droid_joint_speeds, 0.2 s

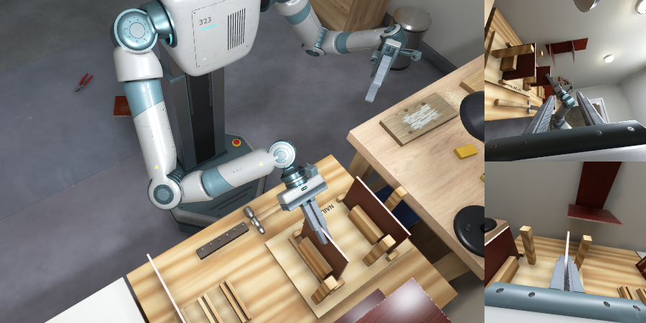R joints 43 16 -57 109 -5 -87 -122, 724 -40 996, 86 1 -51, 1 -100 1, 5. L joints -7 31 34 123 -65 72 -139, 464 322 1129, 53 -85 0, 0 0 100, 57. Torso joints 783. Base. Camera 897 -455 1987, -43 31 -85, 54 84 3

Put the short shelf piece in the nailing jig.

[-0.04, 0.01, -0.01, 0.02, -0.02, 0.02, 0.03, 1.00, 0.00, 0.00, 0.00, 0.00, 0.00, 0.00, 0.00, 0.56, 0.000, 0.000, 0.000, 0.00]
